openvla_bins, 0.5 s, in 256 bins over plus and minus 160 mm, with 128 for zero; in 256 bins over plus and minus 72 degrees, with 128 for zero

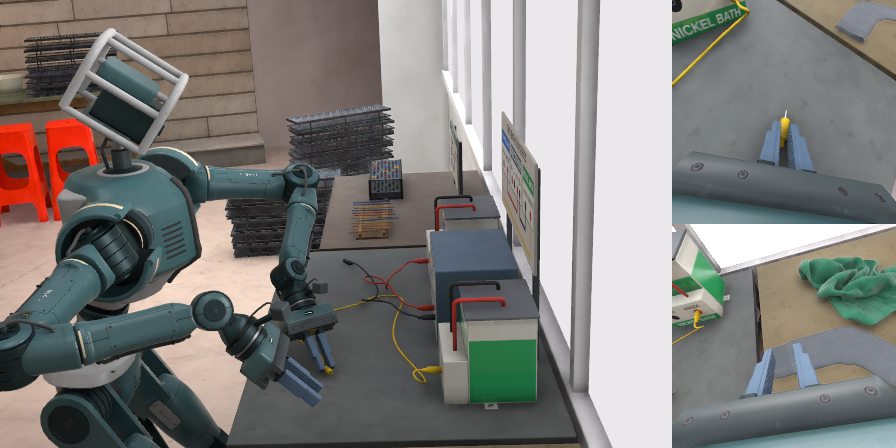R -37 267 1399, 75 64 17, -5 32 -95, 26. L -22 284 1778, 38 84 -38, -88 20 -43, 11. Base. Camera 1638, -6 -95 -31

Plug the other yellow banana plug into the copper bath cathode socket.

128 128 128 128 128 128 61 133 94 148 127 122 126 1 128 128 128
